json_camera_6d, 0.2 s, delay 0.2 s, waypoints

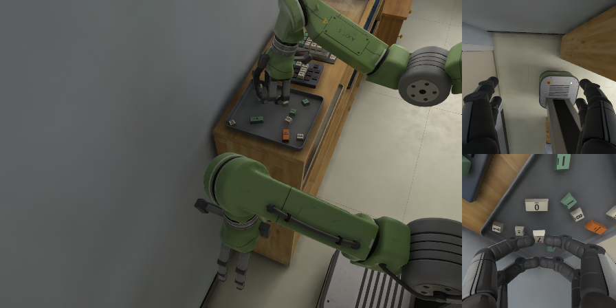R 92 -152 945, -21 64 74, 35 76 -55, 12, tips 18 -13 131, 18 15 131, -18 7 130, -18 -7 130. L 32 183 706, 10 56 82, 43 -77 48, 126, tips 18 74 147, 18 -74 147, -18 -74 147, -18 74 147. Base. Camera 749, -9 -56 -82
{"right": {"position": [0.092, -0.152, 0.945], "rotation": [0.914, -0.140, 0.380, 0.346, 0.757, -0.554], "gripper": 0.012, "thumb": [0.018, -0.013, 0.131], "index": [0.018, 0.015, 0.131], "middle": [-0.018, 0.007, 0.130], "ring": [-0.018, -0.007, 0.130]}, "left": {"position": [0.032, 0.183, 0.706], "rotation": [-0.900, -0.303, 0.313, 0.425, -0.769, 0.478], "gripper": 0.126, "thumb": [0.018, 0.074, 0.147], "index": [0.018, -0.074, 0.147], "middle": [-0.018, -0.074, 0.147], "ring": [-0.018, 0.074, 0.147]}, "base": [0.000, 0.000, 0.000]}

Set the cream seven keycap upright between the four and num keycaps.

{"right": {"position": [0.113, -0.183, 0.965], "rotation": [0.971, 0.069, 0.229, 0.076, 0.821, -0.566], "gripper": 0.000, "thumb": [0.018, -0.009, 0.129], "index": [0.018, 0.010, 0.129], "middle": [-0.018, 0.005, 0.129], "ring": [-0.018, -0.004, 0.128]}, "left": {"position": [0.032, 0.183, 0.707], "rotation": [-0.900, -0.303, 0.313, 0.425, -0.768, 0.479], "gripper": 0.126, "thumb": [0.018, 0.074, 0.147], "index": [0.018, -0.074, 0.147], "middle": [-0.018, -0.074, 0.147], "ring": [-0.018, 0.074, 0.147]}, "base": [0.000, 0.000, 0.000]}
